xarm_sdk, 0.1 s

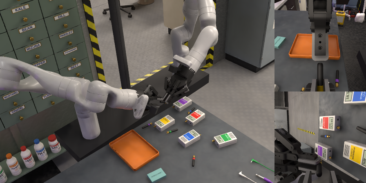R 410 -184 154, 0 82 -57, 0 -57 -82, 25. L 410 -114 136, 0 -82 -57, -100 0 0, 8. Camera 1182 -837 971, -65 47 -60, 65 76 -10
right.set_servo_cartesian([410.1, -184.2, 154.3, -124.7, 0.2, 0.1])
right.set_gripper_position(244)
left.set_servo_cartesian([410.1, -114.3, 136.4, -180.0, -55.5, -90.0])
left.set_gripper_position(77)

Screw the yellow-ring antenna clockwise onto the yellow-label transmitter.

right.set_servo_cartesian([409.6, -171.5, 146.7, -124.7, 0.1, 0.1])
left.set_servo_cartesian([410.0, -114.4, 136.5, -179.8, -55.5, -90.1])
left.set_gripper_position(0)
